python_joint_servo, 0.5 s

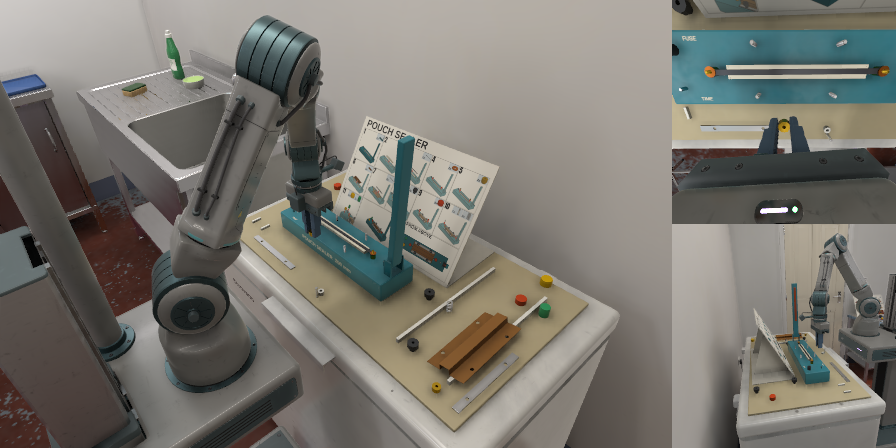R joints 20 28 53 127 -35 41 -128, 408 162 108, -1 0 -100, 10 -100 0, 16. Torso joints 552. Base. Camera -73 -601 764, 48 66 -58, 78 -62 -6
arm.servo_j([0.344, 0.490, 0.925, 2.220, -0.611, 0.715, -2.229])
arm.gripper.move(0.016)
torso.move(0.552)
base.move(0.000, 0.000, 0.000)

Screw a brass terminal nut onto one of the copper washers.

arm.servo_j([0.179, 0.735, 1.001, 1.890, -0.759, 0.965, -2.671])
arm.gripper.move(0.007)
